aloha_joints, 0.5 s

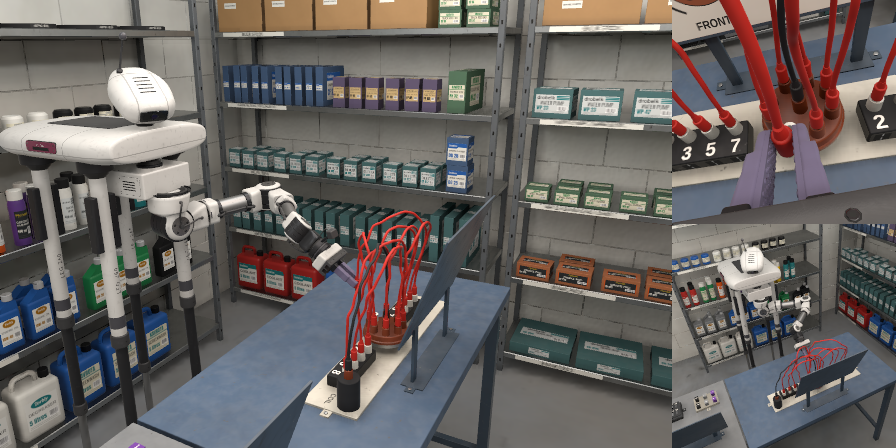R joints -72 94 91 120 -44 -57 -66, 831 95 176, 82 3 -58, 4 -100 0, 15. Torso joints 677. Base. Camera 1473 -1233 835, -44 84 -31, 89 46 -1
[-1.263, 1.634, 1.584, 2.102, -0.774, -0.989, -1.157, 0.14, 0.677, 0.000, 0.000, 0.000]

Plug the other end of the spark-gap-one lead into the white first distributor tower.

[-1.158, 1.546, 1.656, 1.900, -0.691, -0.871, -1.086, 0.00, 0.678, 0.000, 0.000, 0.000]
